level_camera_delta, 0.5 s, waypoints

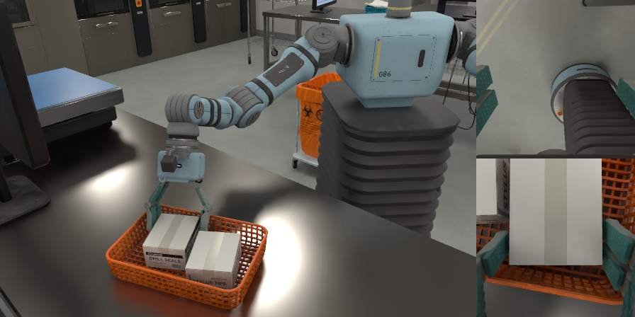R -134 489 641, -8 89 -46, -98 1 19, 91. L 651 528 614, 0 100 0, -100 0 -2, 120. Camera 529, -2 47 88, 100 3 0

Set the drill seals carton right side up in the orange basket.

R504408506500500500529 L500500500
